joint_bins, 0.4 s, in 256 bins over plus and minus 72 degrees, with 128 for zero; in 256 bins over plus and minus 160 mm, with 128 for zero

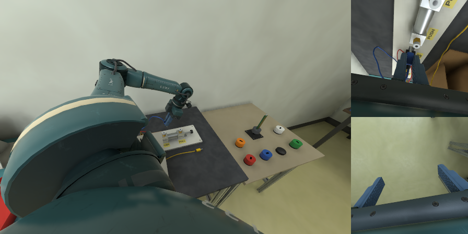R joints 109 -5 78 109 68 96 73, 275 -511 358, 0 0 -100, 0 100 0, 110. L joints 102 77 -124 97 -90 97 1, 311 489 137, -45 16 -88, -32 -95 -1, 13. Torso joints 489. Base. Head 55 41. Camera 78 69 586, 44 62 -65, 82 -57 0

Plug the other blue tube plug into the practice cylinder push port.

128 128 128 128 128 128 128 255 118 113 124 118 135 139 131 0 128 128 128 128 128 128
